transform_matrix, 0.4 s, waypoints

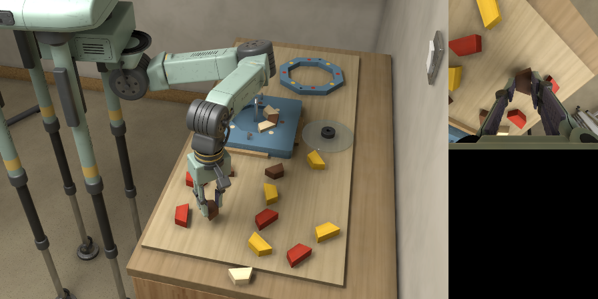R 497 -372 930, 0 -1 -100, -85 -53 0, 29. Base. Camera 616 -1156 1771, -8 76 -65, 99 11 0
matrix: 0.534 -0.846 0.003 0.497 -0.846 -0.534 -0.007 -0.372 0.008 0.001 -1.000 0.930; gripper: 0.029
base: 0.000 0.000 0.000

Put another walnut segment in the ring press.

matrix: 0.806 -0.592 -0.001 0.529 -0.592 -0.806 -0.004 -0.233 0.002 0.004 -1.000 0.962; gripper: 0.021
